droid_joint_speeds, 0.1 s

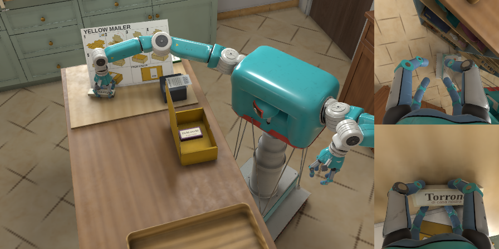R joints 92 82 -113 39 -57 80 -111, 461 -714 27, 2 -4 -100, -17 -99 4, 57, tips 0 -38 123, 37 0 123, 0 33 123, -33 0 123. L joints 91 108 -55 129 -60 88 6, 336 351 172, 21 -13 -97, 72 -66 24, 46, tips 0 29 123, 30 0 123, 0 -30 123, -29 0 123. Torso joints 325. Base. Camera 1248 552 1329, -50 -46 -73, -66 75 -2

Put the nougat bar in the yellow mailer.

[0.08, 0.03, 0.00, 0.04, -0.05, 0.04, 0.04, 0.68, 0.000, 0.000, 0.000, 0.000, 0.000, 0.000, 0.000, 0.000, 0.000, 0.000, 0.000, 0.000, 0.00, 0.00, 0.00, 0.00, 0.00, 0.00, -0.01, 0.64, 0.000, 0.000, 0.000, 0.000, 0.000, 0.000, 0.000, 0.000, 0.000, 0.000, 0.000, 0.000, 0.000, 0.000, 0.000, 0.00]
